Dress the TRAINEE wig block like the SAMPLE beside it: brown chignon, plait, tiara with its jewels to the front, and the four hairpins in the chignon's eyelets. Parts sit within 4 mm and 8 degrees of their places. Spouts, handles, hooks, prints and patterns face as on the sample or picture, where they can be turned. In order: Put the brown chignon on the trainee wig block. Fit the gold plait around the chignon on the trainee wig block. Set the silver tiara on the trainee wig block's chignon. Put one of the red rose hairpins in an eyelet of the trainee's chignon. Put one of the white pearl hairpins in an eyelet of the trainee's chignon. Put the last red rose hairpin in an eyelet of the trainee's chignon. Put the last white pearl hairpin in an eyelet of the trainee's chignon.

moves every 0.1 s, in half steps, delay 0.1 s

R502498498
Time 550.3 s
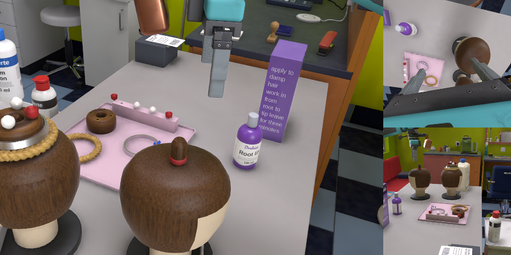C532 R514558380500600500506500400110

R500492500
R496486504
R486490518500498500500
R474508535500494500484
R456532557500492500500
R441552575500490500500
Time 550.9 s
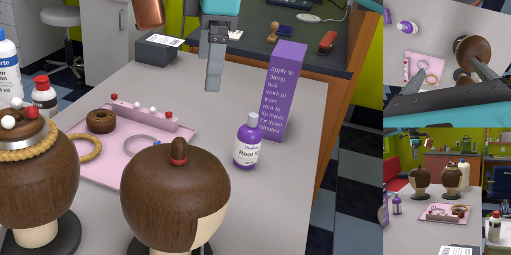C532 R511558384500600500508500400097

R431564586500488500500
R427568592500488500500
R425570594502488502500
R423570595502488502500
R423568595502488502500
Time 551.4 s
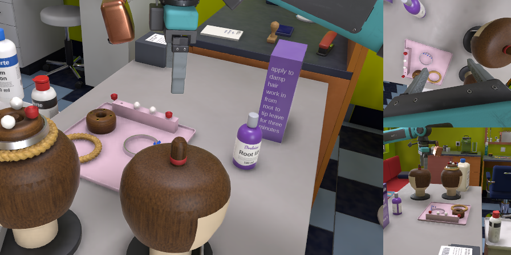C532 R496571402500600500516500401094

R423568595500488500500
R423570595500486500500
R423570595500486500500
R425570594502488502500
R425570594502488502500
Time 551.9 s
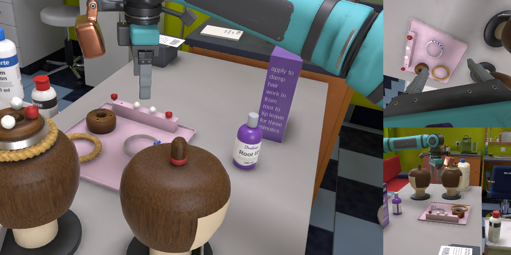C532 R480586421500600499525499403094

R425568592502488502500
R423570595500488500500
R423570595500488500500
R423570595500488500500
R431570586500488500500
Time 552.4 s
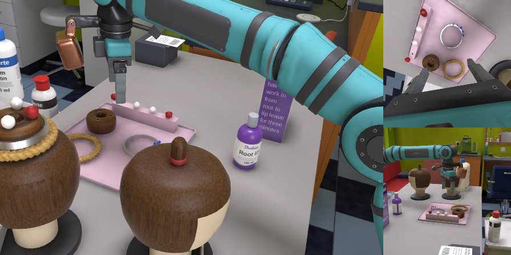C532 R464601441500600500533500406094

R441570573502490502500
R459564551502492502500
R479550528
R491534511
R498522504500500500500
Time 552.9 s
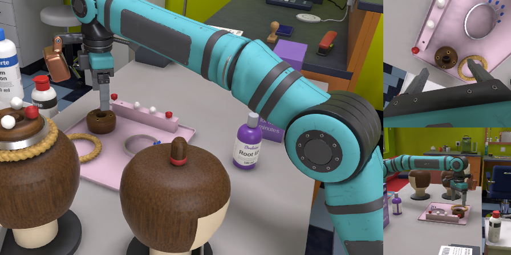C532 R454614453500600500539500408094

R500510500
hold
hold
hold
hold
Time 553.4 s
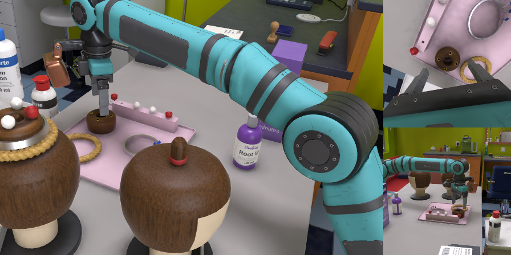C532 R453617453500600500539500408094

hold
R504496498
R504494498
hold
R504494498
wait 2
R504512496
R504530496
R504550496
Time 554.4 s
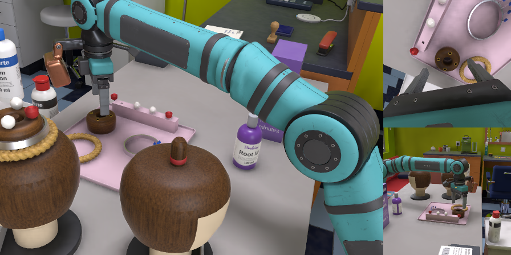C532 R454617453500600500539500408094

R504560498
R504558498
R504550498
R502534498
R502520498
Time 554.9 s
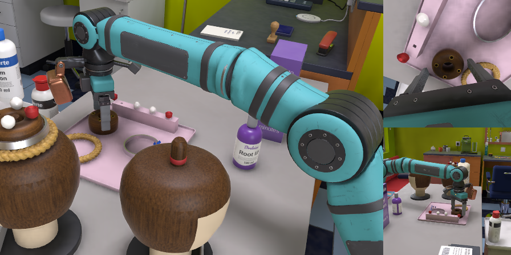C532 R454629453500600500539500408094

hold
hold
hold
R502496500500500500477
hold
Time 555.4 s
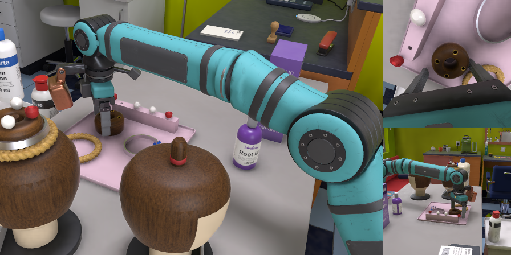C532 R454631453500600500539500408094

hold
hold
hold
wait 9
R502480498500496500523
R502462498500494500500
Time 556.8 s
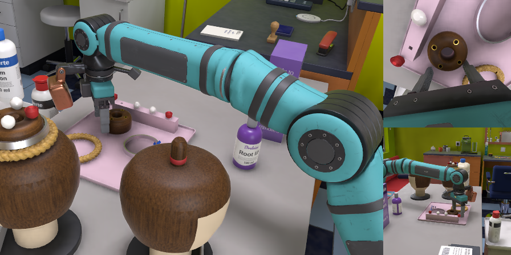C532 R454630453500600500539500408078

R504440498500488500500
R506432497500484502500
R512440499500470502500
R516452500500458500500
R524468501502442500500
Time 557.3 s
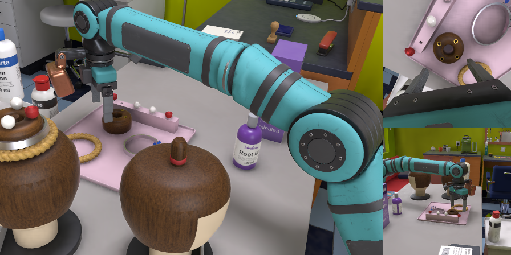C532 R455619453500600500552500415094

R528478503502432500500
R532488503500424500500
R532490503500422500500
R530496501500428500500
R526496501500436500500
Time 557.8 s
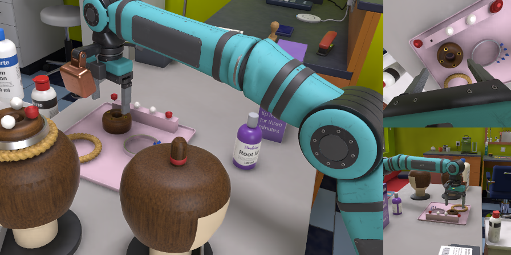C532 R461617454500600500587500451094

R522496500500452500500
R516496500500468500500
R510498499500482500500
R506496499500490500500
hold
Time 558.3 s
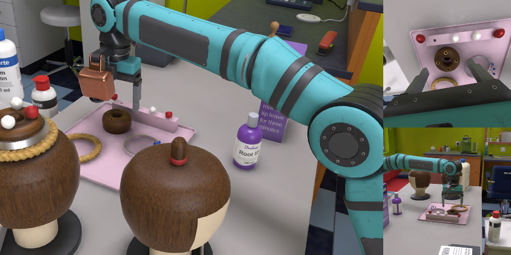C532 R463617454500600500596500473094

hold
hold
R504512500
R504530500
R504548500
R502558498
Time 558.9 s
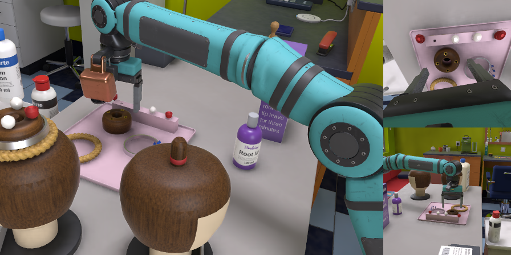C532 R464620454500600500597500474094

R502556498
R502548498
R502532498
R502518498
R502508498
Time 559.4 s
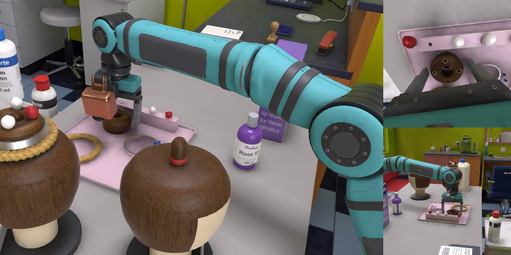C532 R464630454500600500597500474094

hold
hold
R502496500500500500477
hold
hold
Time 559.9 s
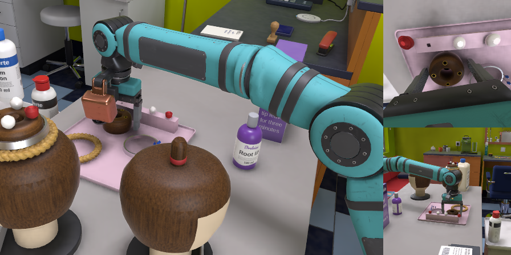C532 R464631454500600500597500474084

hold
R502496498
hold
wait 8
R502478498
R502456498
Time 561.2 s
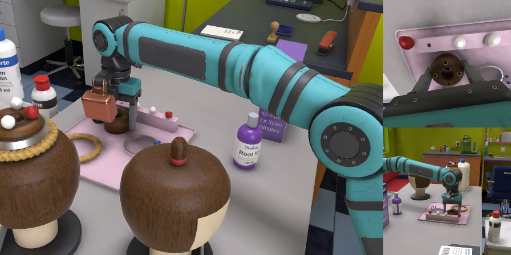C532 R464631454500600500597500474071

R504422496
R507396489500502500500
R513384470500512500500
R522386445500522500500
R534402418500534500500
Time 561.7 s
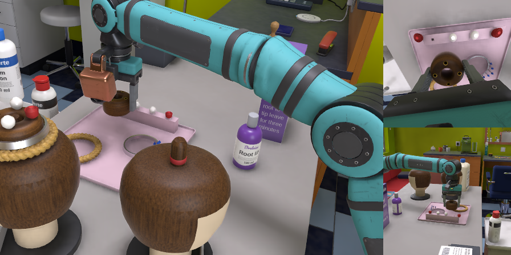C532 R465613451500600499595500469071

R541416397502540500500
R546428385500546500500
R548432380500548500500
R550434382500548500500
R550434380500548500500
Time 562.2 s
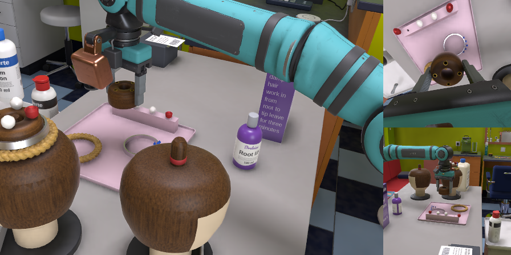C532 R474597429500600500581500442071

R550434380500548500500
R550432380500548500500
R550432380498548500500
R548432380498548500500
R548434380498550500500
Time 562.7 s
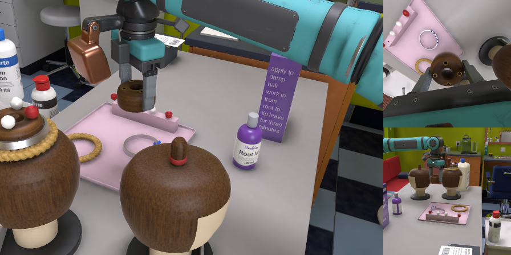C532 R483584405500600500557500418071

R548434380500550500500
R550434380500550500500
R550434382500548500500
R546436387500546500500
R543442397500542500500
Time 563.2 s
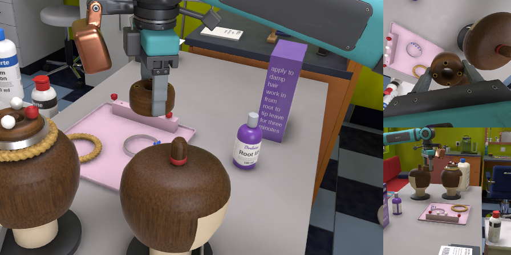C532 R493572382500600500525500403071

R533452416500534500500
R526466437498524500500
R518478462498514500500
R512486477498508500500
hold
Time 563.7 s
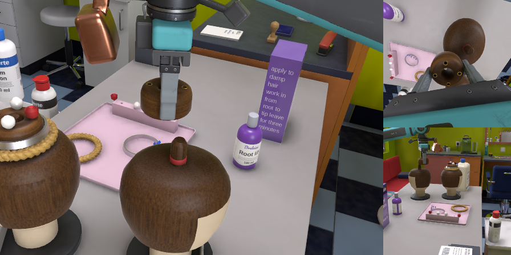C532 R498565369500600500508500400071

hold
hold
hold
R508498481
R516498460
R525498435
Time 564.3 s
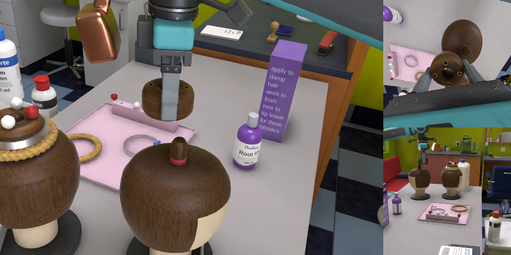C532 R499565367500600500507500400071

R532500420500498502500
R529506429
R520516446500498500500
R511522471
R504530485
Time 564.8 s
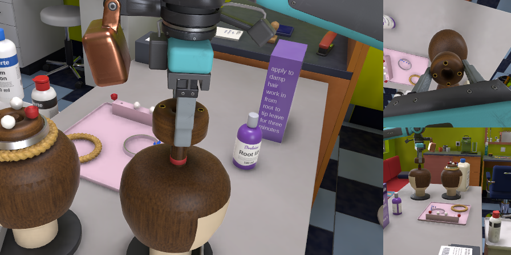C532 R503567354500600500508500400071

R504538496
R504544498
R502546498
R501546494
R502532496
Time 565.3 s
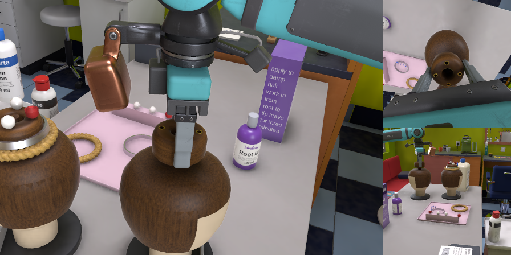C532 R503576354500600500508500400072

R504518496
R502508498
hold
hold
hold
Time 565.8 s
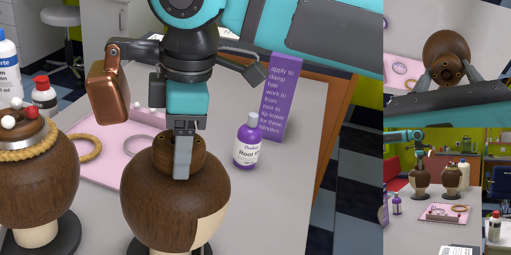C532 R504578354500600500509500400071

hold
R502498496500500500521
hold
hold
hold
hold
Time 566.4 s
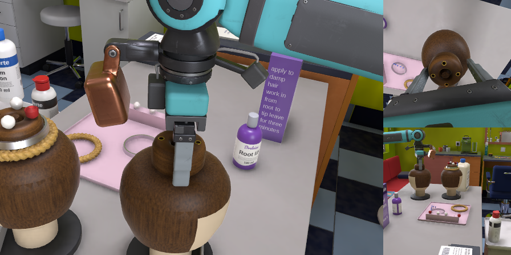C532 R503578354500600500509500400092

hold
hold
hold
R502498502
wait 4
R504480498
R502460498
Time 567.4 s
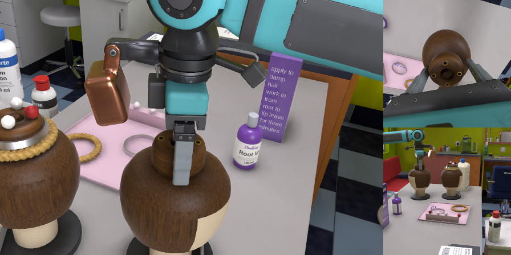C532 R503578354500600500508500400092

R502436500
R497424506
R486434524
R472454543500500500460
R453476569500500500460
